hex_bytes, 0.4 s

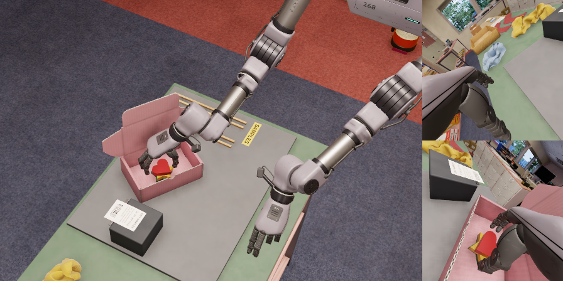R -73 1534 1137, 0 100 0, -97 0 -25, 74, tips 15 3 125, 25 91 126, 5 91 126, -11 40 66, -27 37 59. L 226 1488 874, 0 100 0, 46 0 89, 96, tips 15 12 123, 26 -105 124, 5 -106 125, -11 -40 66, -27 -37 59. Base. Camera 1595, 4 77 63, 100 -6 0

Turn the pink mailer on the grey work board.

83178C57F7FB8057AD4BF7FE8328007FD7CA8008007BD800800800800800800800800800800800800800000800800800800800800800800800800800800800800800800800800
